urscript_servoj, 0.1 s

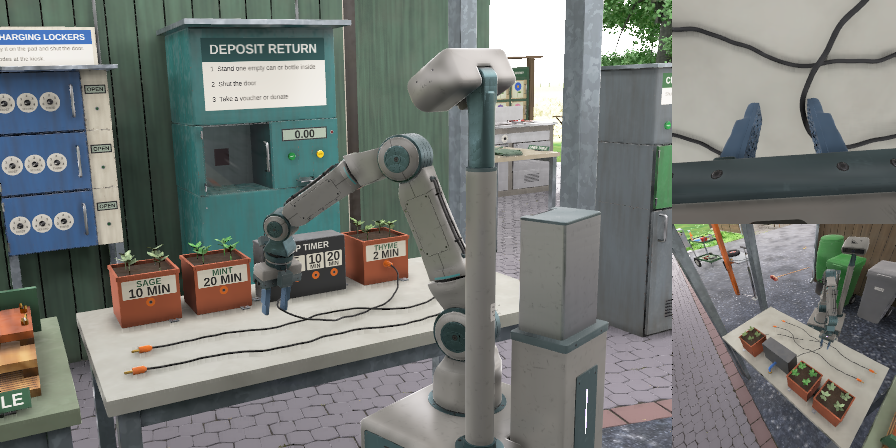R joints -12 16 7 108 -11 45 34, 539 136 72, 23 -3 -97, -13 -99 0, 42. Torso joints 365. Base. Camera -747 1119 602, 72 -67 -20, -69 -73 -4
servoj([-0.2148, 0.2711, 0.1262, 1.8869, -0.1949, 0.7809, 0.5851])
rq_move(158)
set_torso([0.365])
set_base([0.000, 0.000, 0.0000])

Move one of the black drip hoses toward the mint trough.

servoj([-0.2153, 0.2721, 0.1659, 1.8416, -0.1981, 0.7756, 0.4634])
set_base([0.000, 0.000, -0.0001])
